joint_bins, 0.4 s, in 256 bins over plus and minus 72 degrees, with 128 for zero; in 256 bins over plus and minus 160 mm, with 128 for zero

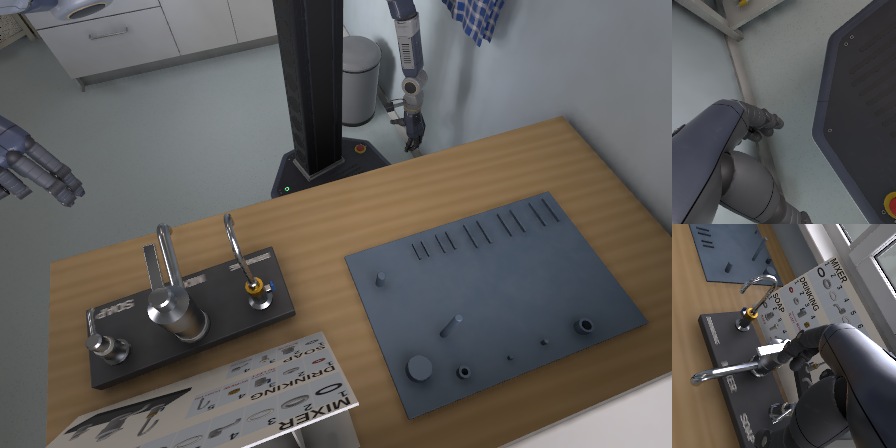R joints 92 87 -54 42 98 -103 -73, 312 -664 1106, 0 1 -100, 88 47 0, 70, tips 15 4 124, 24 89 126, 6 89 125, -10 40 66, -21 39 59. L joints -12 -19 15 37 24 -12 -25, 82 239 436, -49 0 -87, -87 0 49, 96, tips 15 12 123, 21 -106 124, 4 -106 125, -13 -107 122, -28 -104 102. Torso joints 605. Base. Camera 770 -523 1505, -41 28 -86, 57 82 0

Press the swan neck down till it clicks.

140 130 126 114 123 143 136 185 128 128 128 128 128 128 128 128 128 128 128 128 128 128 128 128 128 128 128 128 128 128 255 128 128 128 128 128 128 128 128 128 128 128 128 128 128 128 128 128 128 128
